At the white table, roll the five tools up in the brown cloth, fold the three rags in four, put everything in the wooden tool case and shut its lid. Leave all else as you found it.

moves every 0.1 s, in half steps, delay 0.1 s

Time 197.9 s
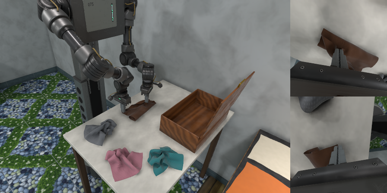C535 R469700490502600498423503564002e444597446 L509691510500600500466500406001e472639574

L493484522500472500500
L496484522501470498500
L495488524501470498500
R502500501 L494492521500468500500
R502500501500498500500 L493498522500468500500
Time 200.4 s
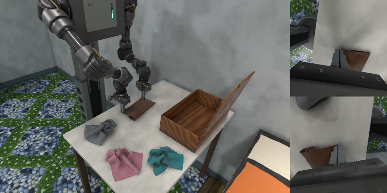C535 R468701493502600498420503560002e444598447 L502701534500600500580500439001e464640600

L499502502
R500500500
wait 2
R500500500500500500514 L500500500500498500514
hold
L500500500500500500500
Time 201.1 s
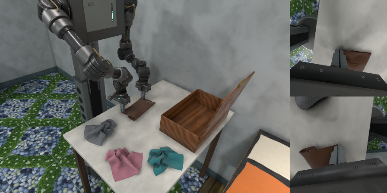C535 R468701493502600498420503560002e444598447 L502701534500600500580500440001e464640601

hold
hold
hold
R499498502500500500503 L499498502500500500504
R495498504 L495498504
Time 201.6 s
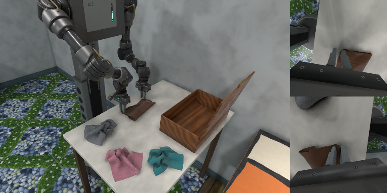C535 R468701493502600498420503560016e444598447 L502701534500600500580500440015e464640601

R494498505500500500503 L492498507
R491498506 L491498508
R494498505 L492498507
hold
R499500502 L500500500500500500503
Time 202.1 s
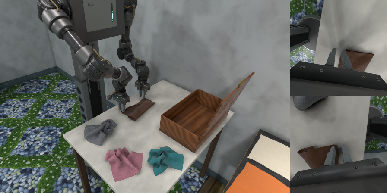C535 R466701494502600497420503560022e444598447 L501701535500600500580500440019e463640602

hold
hold
hold
hold
R500490500 L500490500
R500482500 L500482500
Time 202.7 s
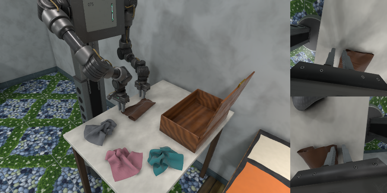C535 R466700494502600498420503560022e444598447 L501700536500600500580500440022e463640602

R501474498 L498474499
R498472499 L497472500
R500472500 L498472499
R500476500500498500510 L500478500500500500509
R505484496 L505484496
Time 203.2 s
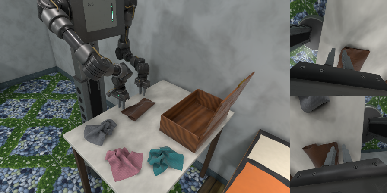C535 R466694494503600498420503560022e445595445 L500694535500600500580500440022e460640601

R510490493500500500517 L508488493500500500518
R519492485502500501500 L515490487500498500500
R530492477502498501509 L523492483500498500510
R537492471e512476494 L531494476500498500500
R543494467502498501510 L535494474500498500509
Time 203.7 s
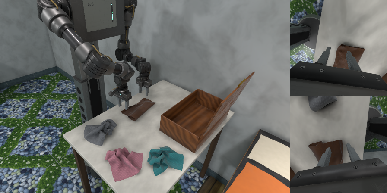C535 R471692490502600498419503559050e446592444 L504692533500600500580500440050e461640597

R545494467 L536494472
R545494467502498501509 L536494472500498500509
R543496467502498501500 L535496474
R540496470502498501509 L534496475500498500509
R535496474 L527496481500498500500
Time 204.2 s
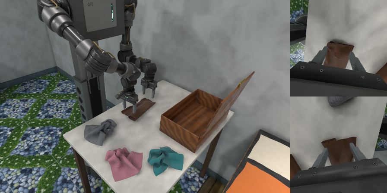C535 R482690481501600500419501558078e449587443 L513691525500600500581500442078e468641587

R527496481500498500500 L521496483
R515498487 L512498491
hold
R500500500 L500500500
hold
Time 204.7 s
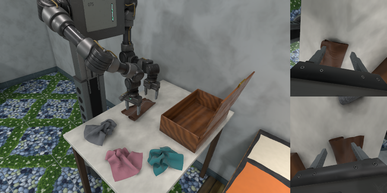C535 R486690479501600500418500557078e450586443 L516690523500600500582500442078e470641584

hold
R502508497500500503494 L504508498500500500492
R505514496500500503488 L508516496500500500484
R506520495 L509522494
R505520496 L509522494
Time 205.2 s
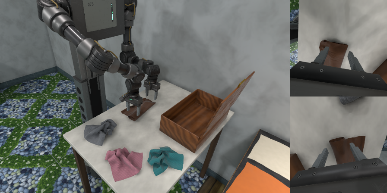C535 R487692478499600500418499557066e450587445 L517693522500600500582500442062e471641584

R502522497 L505522496
R500522500 L501522498
R500524500 L498522499
R500524500 L500522500
R500524500 L500520500
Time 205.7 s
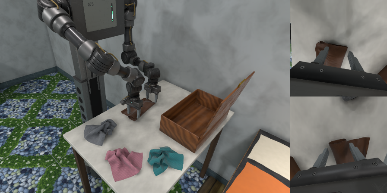C535 R487698478499600500418499557066e450591448 L518698522500600500582500442062e474641585

R500524500 L500520500
R500520500 L500516500
R500514500 L499514502
R500508500
hold
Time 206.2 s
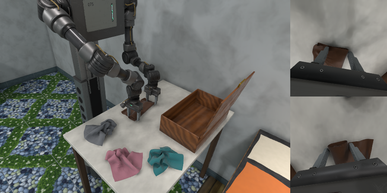C535 R487702478499600500418499557066e449594450 L518702522500600500582500442062e475641586

L500500500
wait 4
R499502502500502500496 L500502500500500500496
hold
R500502500500500500500 L500504500
R500502500
R500502500500500500495 L500502500500500500496
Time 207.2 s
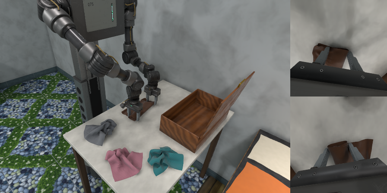C535 R487703478499600500418499558062e449594450 L518703522500600500582500442058e475641586

R500502500 L500502500
hold
R500502500 L500502500
R500502500500500500495 L500504500500500500495
hold
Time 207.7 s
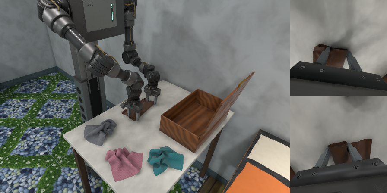C535 R487703478499600500418499558052e449594450 L518703522500600500582500442049e475641585

L500502500
hold
R501502498500500500496 L501502498498500499496
hold
hold
R500502500498500499500 L500502500
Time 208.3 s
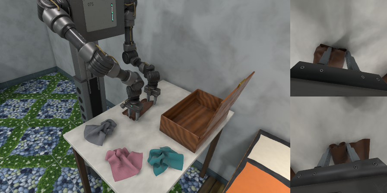C535 R487703478499600501418499558048e449594450 L518703522500600500582500442045e475641586

R500502500498500499495 L500502500500500500496
hold
hold
hold
R501502498500500500496 L500502500500498500496
hold
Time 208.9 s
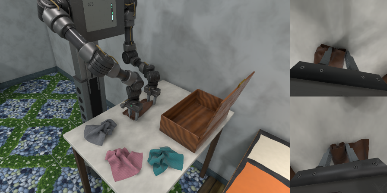C535 R487703478499600500418499558039e449594450 L518703522500600500582500442037e475641585

L500502500500500500500
R501500498
R501500498500500500495 L501502498500500500496
R501502498
R500502500
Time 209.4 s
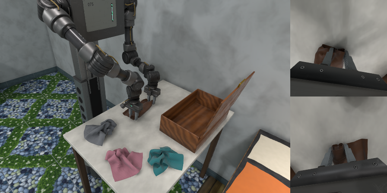C535 R487703478499600501418499558035e449594450 L518703522500600500582500443033e475641585

hold
R500502500498500499495 L500502500498500499496
hold
hold
hold
R501502498500500500496 L502504501500500500495
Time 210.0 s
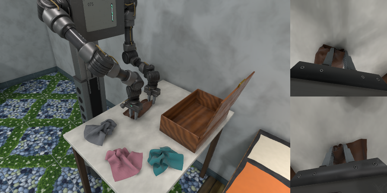C535 R487703478500600500418500558030e449594450 L518703522500600499582500443029e475641586

hold
L500502500
R500502500
R500502500500500500495 L500502500500500500496
hold
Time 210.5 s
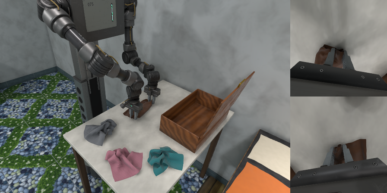C535 R487703478500600500418499558021e449594450 L518703522500600500582500443021e475641586

hold
hold
R501502498500500500496 L502502501500500500496
hold
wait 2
R498500499497500500495 L501504498500500500495
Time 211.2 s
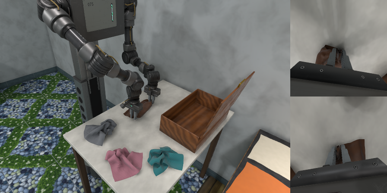C535 R487703478500600501418499558017e449594450 L518703522500600499582500443017e475641585

hold
R500502500500500500500 L500502500
hold
R501502498500500500494 L500502500500500500494
R500502500500500500494 L500502500500500500494
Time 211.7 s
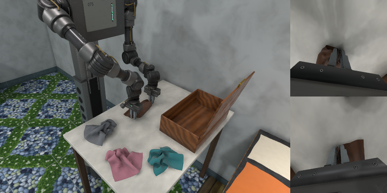C535 R487703478499600500418499558013e449594450 L518703522500600499582500443012e475641585

hold
hold
hold
L502502501501500498490
hold
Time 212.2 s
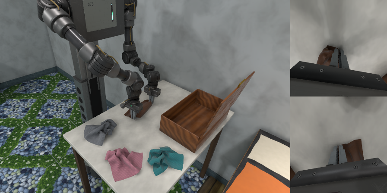C535 R487703478499600500418499558005e449594450 L518703522500600500582500443004e475641585

hold
hold
hold
hold
hold
R501504498
hold
R500502500
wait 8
L500504500
hold
L502502501
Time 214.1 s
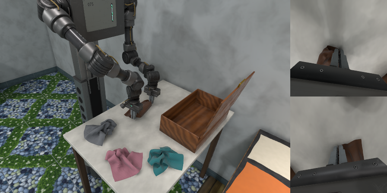C535 R487703478499600500418499558005e449594450 L518703522500600500582500443004e475641586

hold
hold
L500502500
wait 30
R500502500500500500508
R500500500
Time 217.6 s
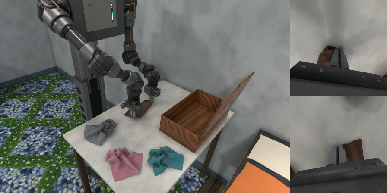C535 R487703478499600500418499558005e449594450 L518703522500600500582500443004e475641586

hold
R500500500500500500493
R501500498500500500493
R500500500500500500493
hold
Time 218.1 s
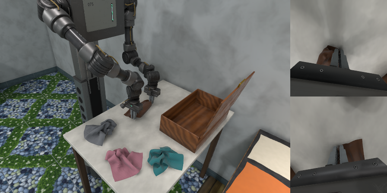C535 R487703478499600500418499558005e449594450 L518703522500600500582500443004e475641586

hold
hold
hold
hold
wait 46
R503494500498500499500 L503498500
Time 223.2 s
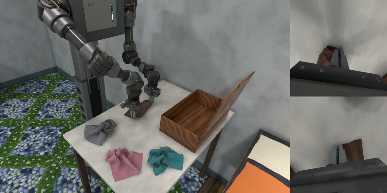C535 R487703478499600500418499558005e449594450 L518703522500600500582500443004e475641586

R504486501 L506490499498502499500
R507480500498502496500 L508482499497502498500
R509478502499502494500 L508478499497502498500
R509476502499502494500 L510476500497502498500
R509474502498502496500 L510476500498502496500
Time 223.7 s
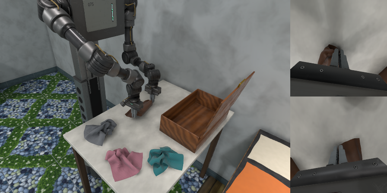C535 R489699478502600499419502558004e449593449 L520700522501600498581498442004e475641586

R509474502498502496500 L511476498498502496500
R509476504498502496500 L508476499498502496500
R509478502499502494500 L508476499497502498500
R508478503 L508478499497502498500
R506480502500500497500 L508482499
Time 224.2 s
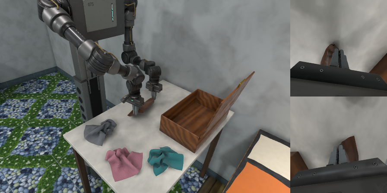C535 R491693479506600498420506560004e449590446 L522694521504600496580494441004e474641585

R505486504500500497500 L506486499
R503492502
L501496498498502499500
hold
hold
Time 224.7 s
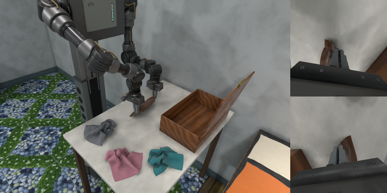C535 R492691479507600498420507560004e450588445 L523691521505600495580493440004e473641584

hold
hold
R508490499498502499500 L510490500
R518482499498504496500 L522480497500502497500
R528472499498504493500 L532470494496502495500
R530470500498504493500 L535470494496502495500
